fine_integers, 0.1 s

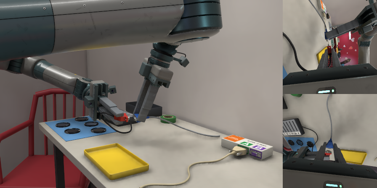R 622 -118 868, -20 28 -94, -37 -91 -20, 31. L 562 -88 864, -13 -97 -21, -4 -21 98, 15. Camera 75 -759 1082, 64 75 -17, 76 -65 0
62219,-11797,86837,-28263,5078,3646,3074,56199,-8770,86445,17779,-1244,-851,1469

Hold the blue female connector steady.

61867,-11388,86938,-28133,4934,3593,2076,56198,-8780,86453,17784,-1240,-850,85
